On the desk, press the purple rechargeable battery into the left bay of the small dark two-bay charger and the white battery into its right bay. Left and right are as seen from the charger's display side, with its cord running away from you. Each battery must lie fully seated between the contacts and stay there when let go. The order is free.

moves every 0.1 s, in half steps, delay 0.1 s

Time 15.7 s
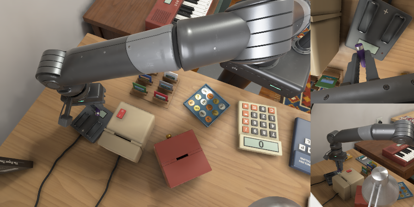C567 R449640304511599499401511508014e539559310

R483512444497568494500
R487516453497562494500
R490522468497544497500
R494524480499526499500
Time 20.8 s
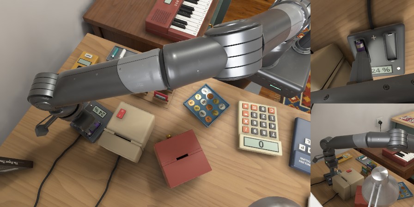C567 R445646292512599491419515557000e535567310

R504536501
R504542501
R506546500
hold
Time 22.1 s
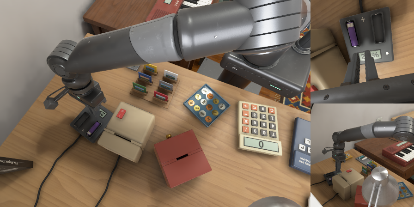C567 R448641306499597476415512552017e543549314

R527494624473492521500e499434581
R527498624475492520500e491448584
R527502624475492520500e482462586
R525504626473492519500e474474592
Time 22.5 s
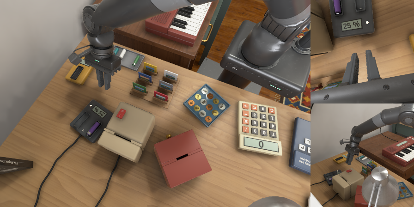C567 R453639331486589457411507546017e544535330

R525508623473490519500e463490592
R524512621473490519500e456504594
R524518613472490517500e450518591
R521522602473490516500
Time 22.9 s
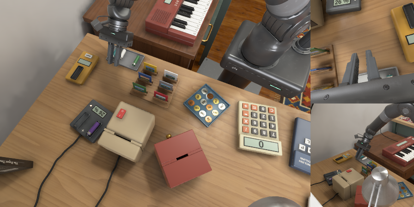C567 R459641359476575439408502538017e534533354

R515526573480492511500
R510528547487496507500
R504520518
R501508507499500501500
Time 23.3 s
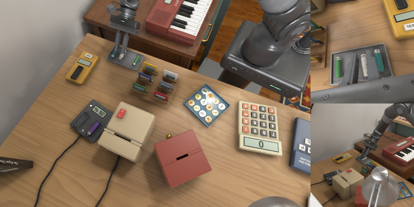C567 R462647372474565428406500534017e527538364

hold
hold
hold
R501502501
R503504503
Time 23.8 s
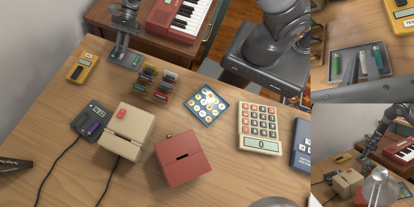C567 R462647373474565428406500534017e527538364

R504508504
R504510501
R503512500
R500510500
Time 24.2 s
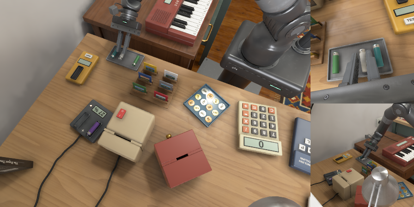C567 R462649373474565428406500534017e526539364

R500510500
R500510500
R500512500
R500510500
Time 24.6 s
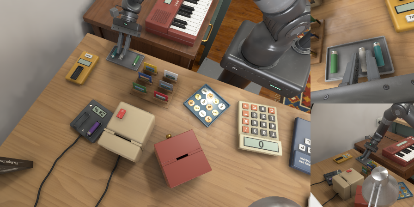C567 R462651373474565428406500534017e525540365

R500510500
R500510500
R500510500
R500500500
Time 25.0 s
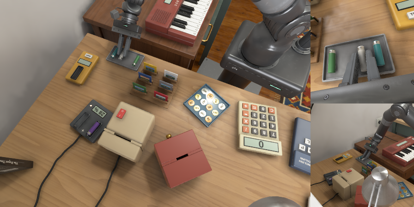C567 R462652373474564428406500534017e525541365

hold
hold
hold
hold
